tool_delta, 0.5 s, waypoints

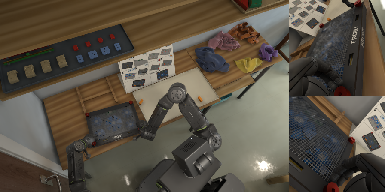R 26 1305 447, 0 100 -1, -31 1 95, 32, tips 13 18 104, 21 62 105, 5 63 105, -8 35 49, -18 34 44. L -269 1306 348, 0 100 -1, -51 -1 -86, 32, tips 13 -17 104, 20 -61 105, 5 -63 105, -8 -35 48, -18 -34 43. Base. Camera 1362, 4 88 47, 100 -4 0

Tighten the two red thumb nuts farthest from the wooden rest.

R500500500500500422503t500497500i499501500m500500500r500498506l501498505 L502499500500500393503t500502500i500499500m500498500r500501505l500501504 B500500500
